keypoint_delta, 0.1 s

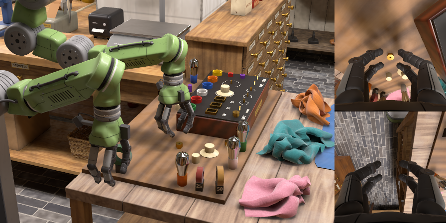R -136 670 1073, 0 100 0, 38 0 93, 40, tips 18 -28 146, 18 28 146, -18 28 146, -18 -28 146. L 23 750 1456, 5 100 -8, 86 0 52, 31, tips 19 24 146, 18 -23 147, -18 -24 147, -18 24 147. Base. Camera 821, 0 43 90, 100 0 0

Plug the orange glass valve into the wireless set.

R500500500498500496502500504t500500500i500500500m500500500r500500500 L503483475513500504483500496t500508501i500491500m500491500r500508500 B500500500
